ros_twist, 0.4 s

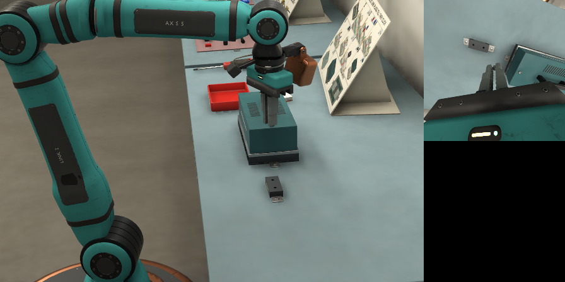R 412 -207 151, 0 0 -100, -14 99 0, 8. Base. Camera -269 -1447 782, 36 83 -43, 91 -42 -5

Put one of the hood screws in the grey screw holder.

twist: {linear: {x: -0.029, y: -0.061, z: -0.105}, angular: {x: 0.00, y: 0.00, z: -0.28}}
gripper: {position: 0.000}
cmd_vel: {linear: {x: 0.000, y: 0.000}, angular: {z: 0.000}}
